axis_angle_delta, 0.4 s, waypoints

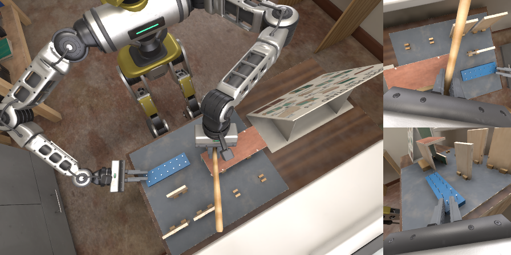R 438 -246 44, 36 83 -42, 92 -40 0, 12. L 520 6 204, 28 -15 -95, -45 -89 1, 12. Base. Camera 621 -86 806, -33 11 -94, 47 88 -6

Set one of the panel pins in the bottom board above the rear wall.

right position: 0.0 0.0 0.0; gripper: 0.2
left position: 0.0 0.0 0.1; gripper: 0.0
base: 0.0 0.0 0.0
